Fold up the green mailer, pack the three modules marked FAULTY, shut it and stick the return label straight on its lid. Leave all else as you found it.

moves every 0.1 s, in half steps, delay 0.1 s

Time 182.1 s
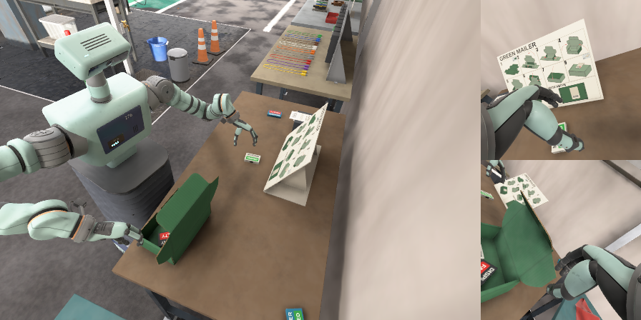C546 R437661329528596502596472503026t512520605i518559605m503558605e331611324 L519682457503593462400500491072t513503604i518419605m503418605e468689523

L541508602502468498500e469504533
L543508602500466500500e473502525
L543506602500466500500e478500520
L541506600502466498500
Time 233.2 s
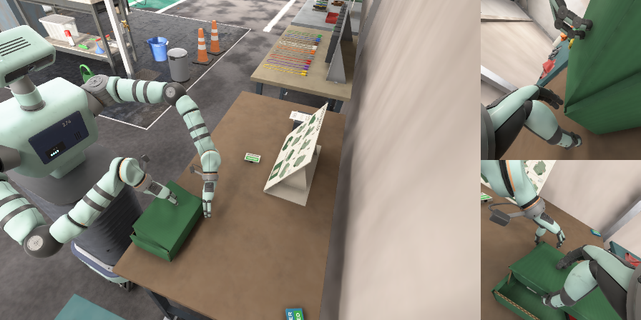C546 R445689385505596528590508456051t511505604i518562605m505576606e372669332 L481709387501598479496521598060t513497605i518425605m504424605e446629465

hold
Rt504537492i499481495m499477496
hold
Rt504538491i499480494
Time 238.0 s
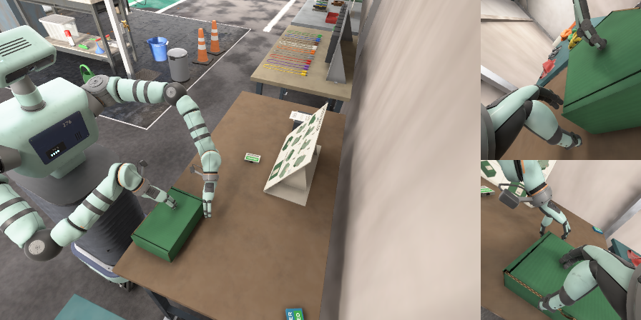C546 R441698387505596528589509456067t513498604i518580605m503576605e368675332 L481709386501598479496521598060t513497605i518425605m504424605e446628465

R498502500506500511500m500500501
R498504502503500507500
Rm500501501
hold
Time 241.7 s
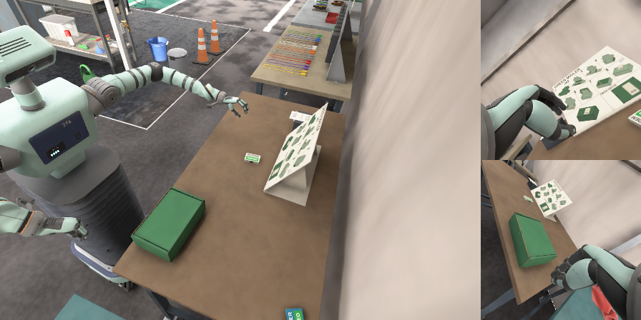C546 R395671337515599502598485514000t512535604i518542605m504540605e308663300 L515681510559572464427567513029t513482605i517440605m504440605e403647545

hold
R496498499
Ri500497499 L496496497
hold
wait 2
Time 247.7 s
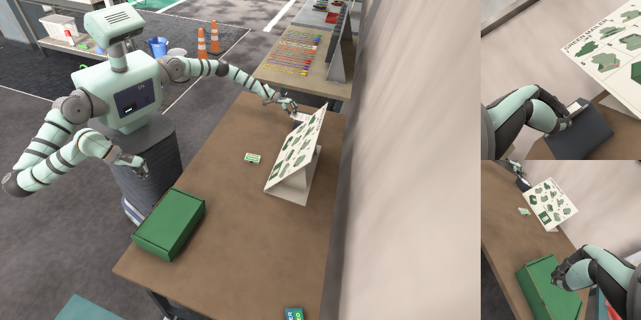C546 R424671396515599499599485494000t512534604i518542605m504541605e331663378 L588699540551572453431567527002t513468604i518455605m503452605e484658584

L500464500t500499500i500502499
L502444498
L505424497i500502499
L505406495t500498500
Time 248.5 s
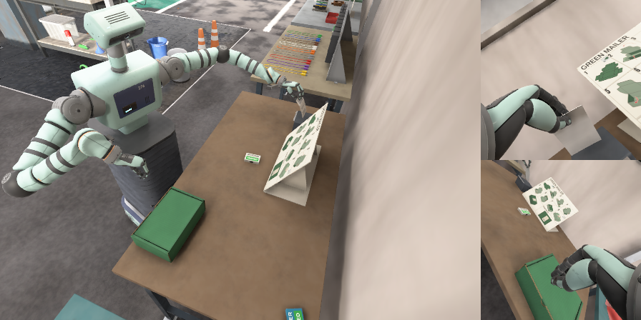C546 R424671396515599499599485494000t512534604i518542605m504541605e331663378 L590673539551572453431567527000t513467604i518456605m504454605e485640587

hold
hold
L496496499 B499498501
Lt500498499 B497493505
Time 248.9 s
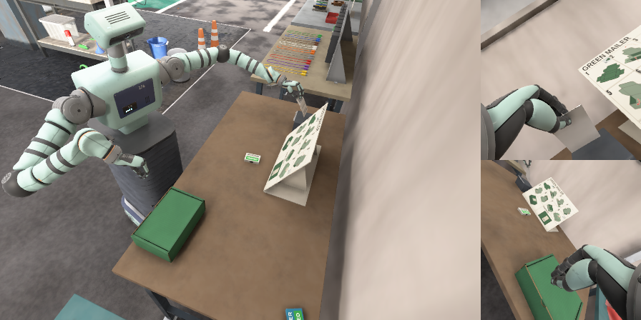C546 R424671397515599499599485494000t512534604i518542605m504541605e331663378 L590673539551572452430567526000t513467604i518456605m504454605e485639587

B494485510
B490476516
B487468521
B484461525
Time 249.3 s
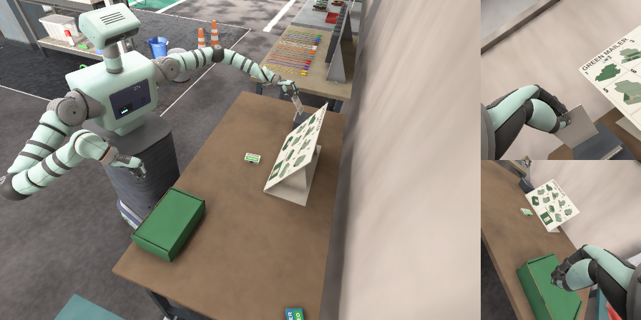C546 R421670395515599500599485498000t512534604i518542605m504541605e328663374 L582673543553572454429567524000t513466604i518456605m504455605e476639588

B482455529
B480449533
B478445536
B477441538
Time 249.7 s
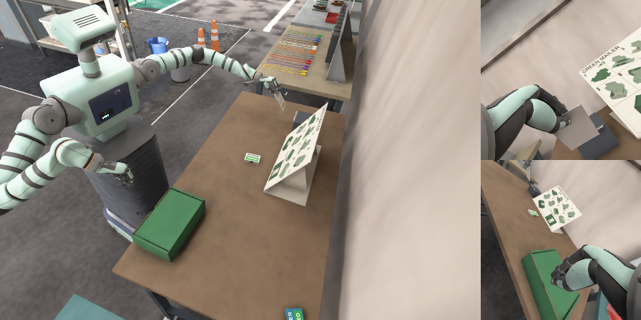C546 R411671388515599501599485507000t512534604i518542605m504541605e322663359 L557673551557572460428567517000t513466604i518456605m504455605e451639585

B476438540
B475437541
B475437541
B475437541
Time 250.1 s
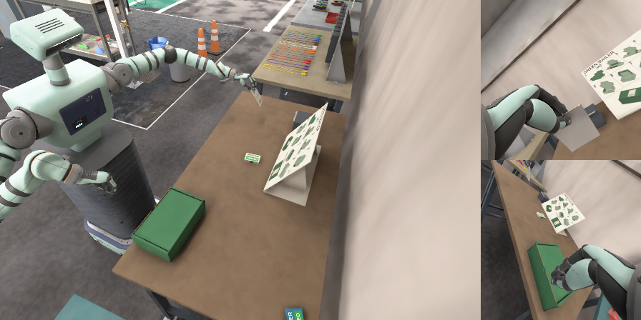C546 R400671377515599503597485519000t512534604i518542605m504541605e315663339 L525673557561572467426567508000t513466604i518456605m504455605e415639579

B476439540
Li500502500 B478441538
B479445536
B480451532
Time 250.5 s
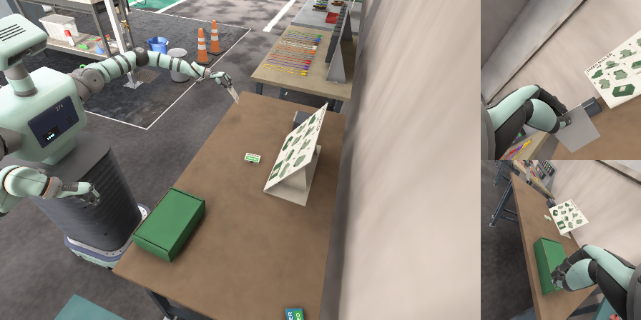C546 R390670366514599505594485531000t512534604i518542605m504541605e312663317 L492672560565572475426567499000t513467604i518456605m504455605e381639568

B482457528
B485463524
B488470520
B491478515
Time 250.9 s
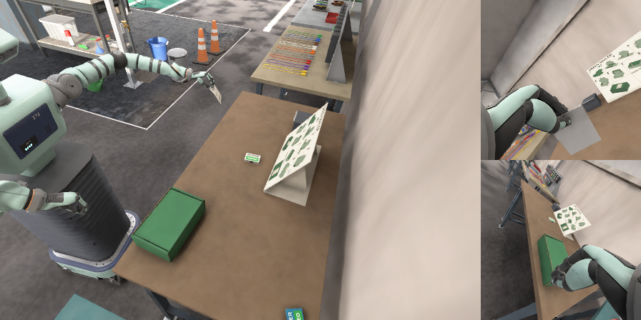C546 R385671358514599506591485538000t512534604i518542605m504541605e310663302 L470672559567572480426567493000t513467604i518457605m504455605e357639557

B494486509
hold
hold
hold
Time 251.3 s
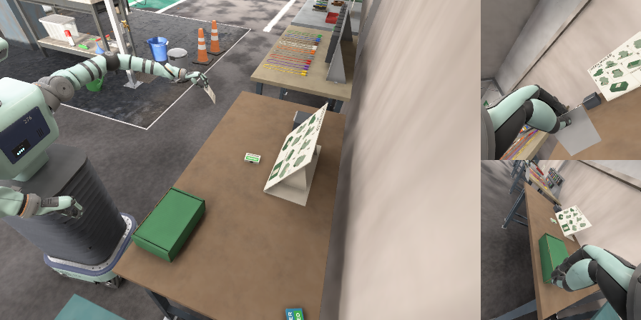C546 R383671355514599507590485540000t512534604i518542605m504541605e310663296 L464672558567572482426567491000t513467604i518457605m504455605e349639553

hold
hold
hold
hold
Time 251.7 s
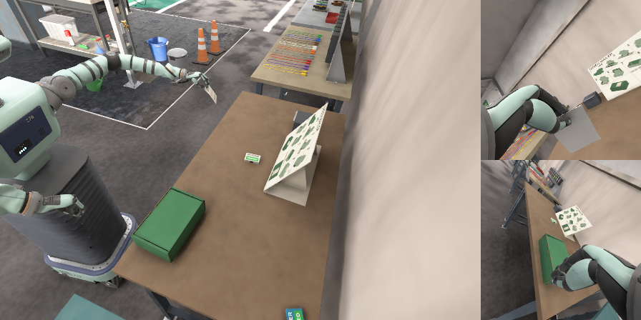C546 R384671356513599506590485541000t512534604i518542605m504541605e310663296 L465673559567572482426567491000t513467604i518457605m504455605e349639553

hold
hold
R533506490502494498500 L492498460498502500500
R567514479503488495500 L486496416498506502500
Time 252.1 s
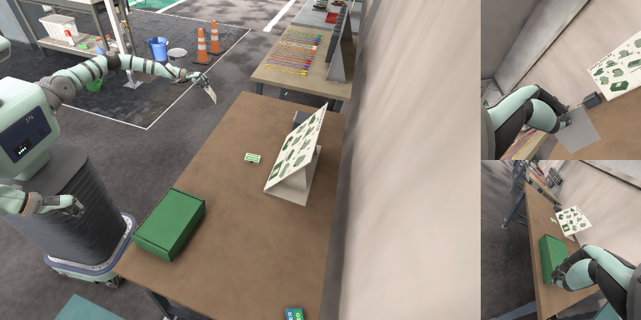C546 R385671356514599507590485541000t512534604i518542605m504541605e310663296 L464673558567572481426567491000t513467604i518457605m504455605e349639553

R583520472504484493500e545546531 L484496395498508502500
R589522471504482493500e550544537 L485496391498508502500
R591522471504482493500e556534538 L483498391498508502500
R591520471504484491500e558524538 L483496391496510501500
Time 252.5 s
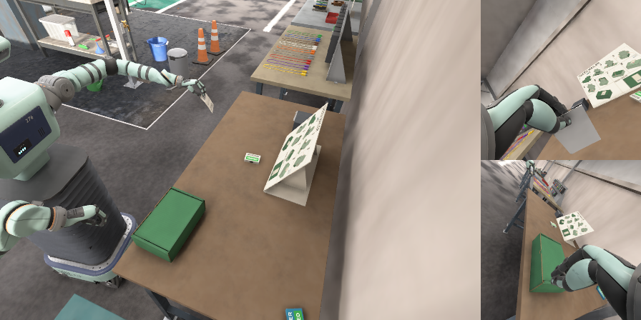C546 R404676350516598512583480551000t512534604i518542605m504541605e319671302 L462673535565572477425566494000t513467604i518457605m504455605e344646555

R591522473504484491500e563518541 L483496391496510501500
R593520472504482491500e569508544 L483496391496508501500
R591520471504482493500e573498545 L483498391496508501500
R587520473504484493500 L483498391496510501500
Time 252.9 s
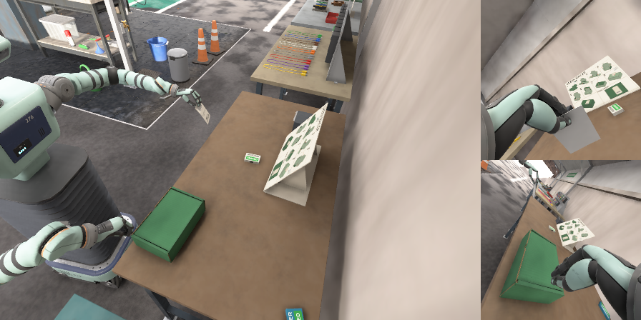C546 R425681344519596518574474561000t512534604i518542605m504541605e333675311 L458673511563572471424564496000t513467604i518457605m504455605e345658552

R576516478504488493500 L483498391496510501500
R558510483502490492500 L485496393498508502500
R531504490 L483496393498508502500
L483496391496508501500e540540453
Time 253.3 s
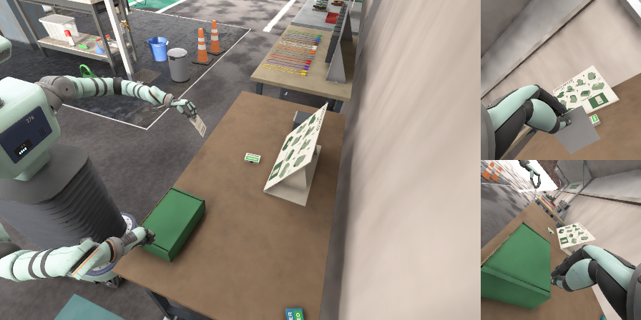C546 R440684340521595522567469567000t512534604i518542605m504541605e347671320 L455673487560573466423563499000t513467604i518457605m504455605e351669545

L483496391496508499500e541538449
L483498391498510502500
L485498391498510502500
L485498393496508501500
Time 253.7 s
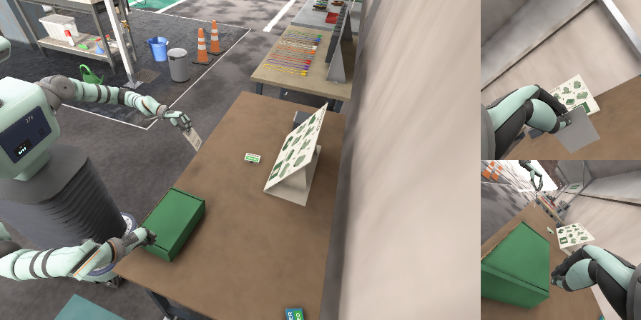C546 R440684340522595522567469567000t512534604i518542605m504541605e348670320 L452673462557572461422563503000t513467604i518457605m504455605e359677534

L483498393496508501500
L483498393498508502500
L485498393496508501500e536520424
L485498393496508501500
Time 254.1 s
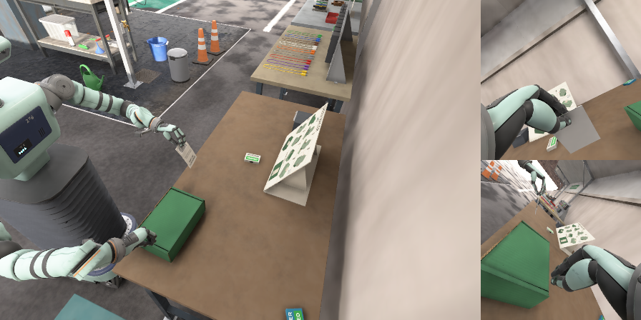C546 R440685340522595522567469567000t512534604i518542605m504541605e348670320 L449674438554572456422562506000t513467604i518457605m504455605e367686518

L485496393498508502500
L484496395498508502500
L484498395496508501500
L484498395496508501500e518498420
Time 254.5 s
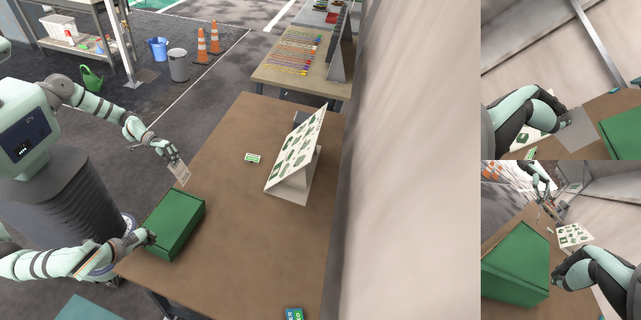C546 R440685339522595522567469567000t512534604i518542605m504541605e348670320 L446674414550571451421561509000t513467604i518457605m504455605e373689499

L482498394496508501500e518490422
L484498395496508501500
L484498395496508501500
L484498397498508502500e515472427
